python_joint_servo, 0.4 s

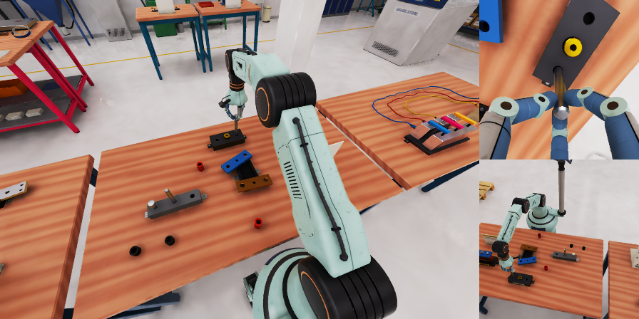R joints 3 49 51 2 74 -3, 664 -29 148, 3 2 -100, 100 0 3, 9, tips 0 -10 145, 12 7 146, -11 7 146. Torso joints 312. Base. Head -20 52. Camera 40 184 658, 58 -21 -78, -35 -94 0
arm.servo_j([0.052, 0.858, 0.882, 0.027, 1.291, -0.058])
arm.gripper.move(0.009)
arm.move_thumb(0.000, -0.010, 0.145)
arm.move_index(0.012, 0.007, 0.146)
arm.move_middle(-0.011, 0.007, 0.146)
torso.move(0.312)
base.move(0.000, 0.000, 0.000)
head.move(-0.352, 0.901)

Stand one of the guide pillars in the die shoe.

arm.servo_j([0.052, 0.884, 0.903, 0.027, 1.244, -0.059])
arm.gripper.move(0.029)
arm.move_thumb(0.000, 0.015, 0.128)
arm.move_index(-0.023, -0.013, 0.114)
arm.move_middle(0.024, -0.012, 0.114)
